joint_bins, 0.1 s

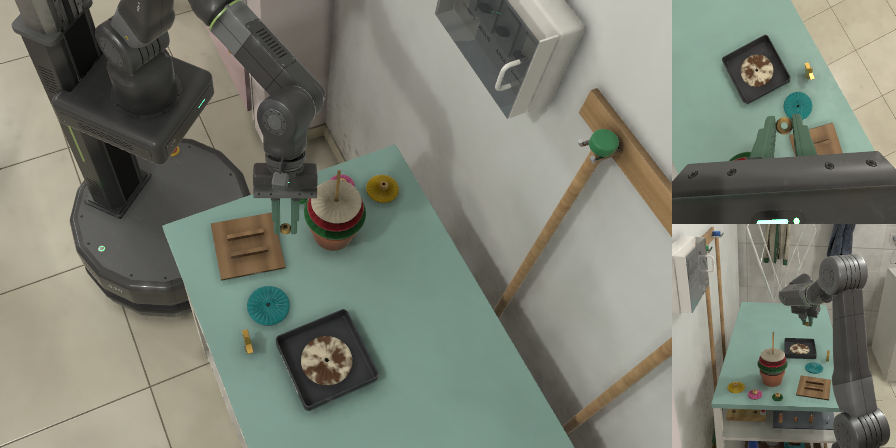R joints 16 32 80 -25 52 -120, 578 -291 260, 20 -41 -89, -90 -44 0, 20. Torso joints 441. Base. Camera 887 -887 1454, -17 47 -87, 91 42 5

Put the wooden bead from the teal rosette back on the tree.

119 125 129 127 131 132 39 128 128 128 128
